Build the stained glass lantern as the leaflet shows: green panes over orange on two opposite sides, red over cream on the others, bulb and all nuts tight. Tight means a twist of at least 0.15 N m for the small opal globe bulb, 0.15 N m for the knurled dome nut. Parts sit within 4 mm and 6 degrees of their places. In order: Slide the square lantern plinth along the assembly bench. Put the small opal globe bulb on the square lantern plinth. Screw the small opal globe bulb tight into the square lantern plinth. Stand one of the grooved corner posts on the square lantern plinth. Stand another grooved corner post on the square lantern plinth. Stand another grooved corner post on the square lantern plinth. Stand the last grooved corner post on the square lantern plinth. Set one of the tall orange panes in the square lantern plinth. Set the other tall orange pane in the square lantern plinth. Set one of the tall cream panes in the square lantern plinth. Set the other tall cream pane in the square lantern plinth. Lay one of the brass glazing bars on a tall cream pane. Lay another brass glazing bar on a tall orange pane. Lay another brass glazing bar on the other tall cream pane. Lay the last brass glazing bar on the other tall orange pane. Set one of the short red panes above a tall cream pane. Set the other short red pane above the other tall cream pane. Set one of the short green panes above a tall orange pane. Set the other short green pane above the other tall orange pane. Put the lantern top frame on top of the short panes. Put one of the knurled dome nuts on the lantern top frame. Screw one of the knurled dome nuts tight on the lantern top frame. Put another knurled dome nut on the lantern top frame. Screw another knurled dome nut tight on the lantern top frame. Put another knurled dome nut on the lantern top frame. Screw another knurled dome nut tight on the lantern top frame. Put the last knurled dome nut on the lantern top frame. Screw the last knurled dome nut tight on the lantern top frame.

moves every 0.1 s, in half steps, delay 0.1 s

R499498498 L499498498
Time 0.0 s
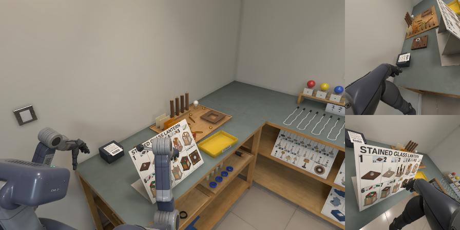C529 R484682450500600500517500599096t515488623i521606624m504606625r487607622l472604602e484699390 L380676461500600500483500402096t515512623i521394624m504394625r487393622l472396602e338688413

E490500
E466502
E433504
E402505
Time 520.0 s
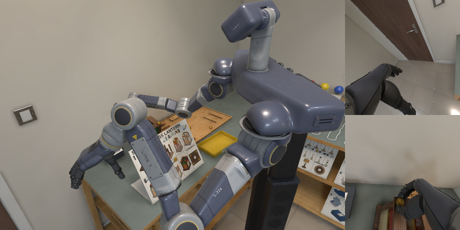C529 R428688566500600500488500599018t514530624i524563626m506563625r490541556l478541551e510643520 L443614367500600500600500506096t515512623i521394624m504394625r487393622l472396602e499626336

R503496497500546500500
R504496498500530500500
R504496498500516500500
hold
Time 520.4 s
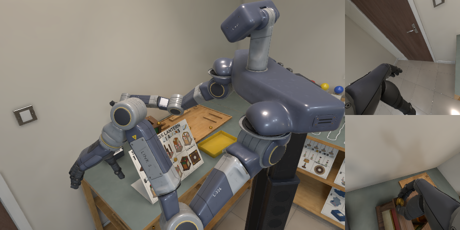C529 R428688566500600500519500598018t514530624i524563626m506563625r490543556l478542551e500636517 L442614367500600500600500506096t515512623i521394624m504394625r487393622l472396602e499626336

R504498498500502500500
hold
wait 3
R503498500
hold
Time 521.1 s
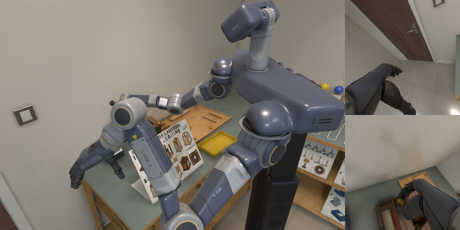C529 R428688566500600500520500598018t514530624i524563626m506563625r490543556l478542551e499635516 L443614367500600500600500506096t515512623i521394624m504394625r487393622l472396602e499626336

hold
R503498497500496500500t502508498i499495498
R503498497500490500500t501503500i500498500m500499500
R503498500500480500500t500499500i500501500m500501500
R503498500500466500500t500498500i500502500m500502500
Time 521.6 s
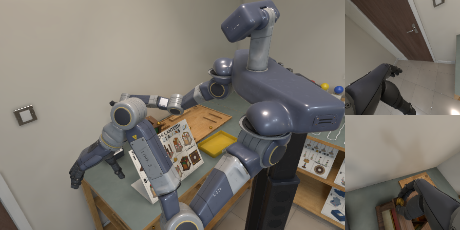C529 R428688566500600500517500599018t515530624i524563626m506563625r490543556l478542551e500636517 L443614367500600500600500506096t515512623i521394624m504394625r487393622l472396602e499626336

R503500500500444500500t500497500i500504500m500504500
R501500499500426500500t500497500m500504500e564540520
R504498498500416500500m500502500
R504498498500414500500
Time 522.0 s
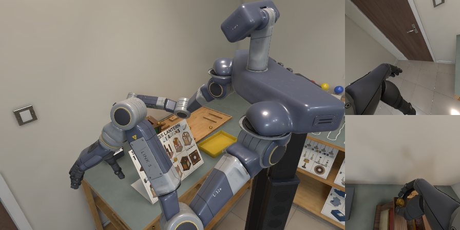C529 R428688566500600500477500597025t515527625i524567626m506567625r490543556l478542551e511644520 L443614367500600500600500506096t515512623i521394624m504394625r487393622l472396602e499626336

R501498499499416501500i500502500r500498502l500499502
R501498499499420501500i500501500r500498504l500498504
R501498499499424501500r500499503l500499503e526492525
R501498499499426501500r500499506l501499505
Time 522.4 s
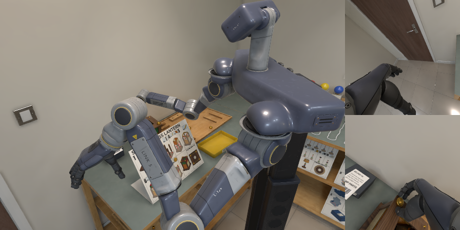C529 R428688566501600500429501570028t515525625i524569626m506568625r490542557l478541552e521648524 L443614367500600500600500506096t515512623i521394624m504394625r487393622l472396602e499626336

R503498500499430501500m500501501
R503498500500434503500r500499504l501499504
R503498500501442501500r500500502
R501498499500452500500t500505500i499494500m500496500r500500502l500500502
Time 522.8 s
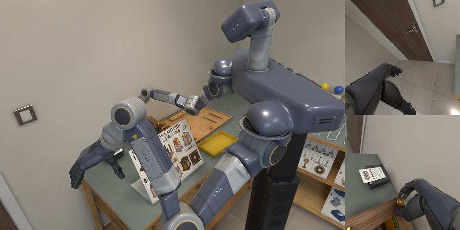C529 R428688566500600500401500516028t515525625i524569626m506569626r490540564l479539558e523644529 L443614367500600500600500506096t515512623i521394624m504394625r487393622l472396602e499626336

R501498496499468501500t500506500i499493500m500494500r500500502
R503498497499482501500m500494500
R504498498500494500500t500504499i500498499m500499499
R503498500501504499500t501508497i500496498m500499498r500500498l501500498
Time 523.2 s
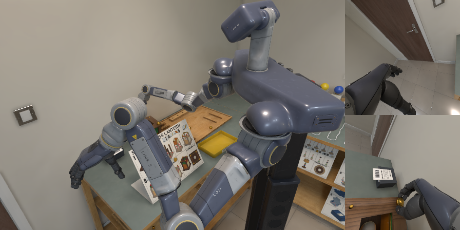C529 R428688566500600500400500490020t515529625i524564626m506564626r490540566l478539559e519639531 L443614367500600500600500506096t515512623i521394624m504394625r487393622l472396602e499626336

R503498500500514500500t501509497i499495498m500498498r500500497
R501498499500524500500t501509497m500497498l501500497
R503498497500538500500t501509498m500497499r500500497
R503498497500550500500t501510497i499494498m500496499r500500497l500500498
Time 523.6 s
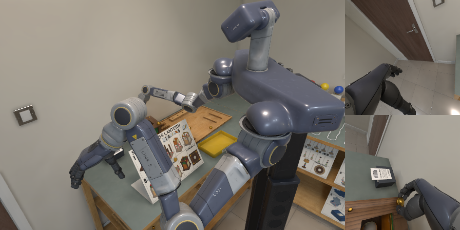C529 R428688566500600500400500500019t515530624i524563625m506564624r490540563l479539557e520641530 L443614367500600500600500506096t515512623i521394624m504394625r487393622l472396602e499626336

R501498499501558501500r500500497l500500498e514518488
R501498499501562501500t503510498m500495499r500500497l500500498
R501498499500562500500
R501498499500564500500r500501497l500501498
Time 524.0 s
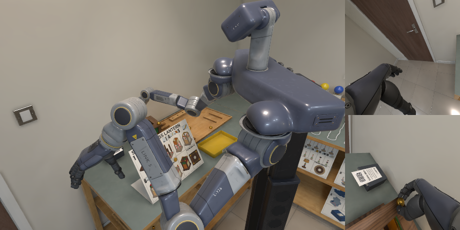C529 R428688566500600500409500541018t514530624i524563625m506564625r490540560l479539555e524646527 L443614367500600500600500506096t515512623i521394624m504394625r487393622l472396602e499626336

R501498499500568500500
R501498499500570500500
R501498499501574499500r499501499l500501498
R503498500501578499500
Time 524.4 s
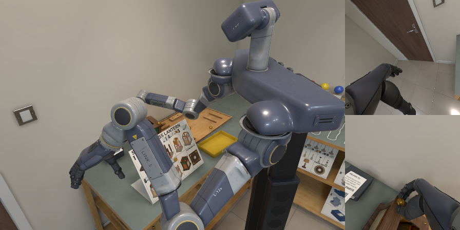C529 R428688566500600500440500580018t514530624i524563625m506564625r490541558l479540553e519647523 L443614367500600500600500506096t515512623i521394624m504394625r487393622l472396602e499626336

R503498500500578500500
R504498498500574500500t503511497r500501499
R503498497500562500500
R503498497500546500500
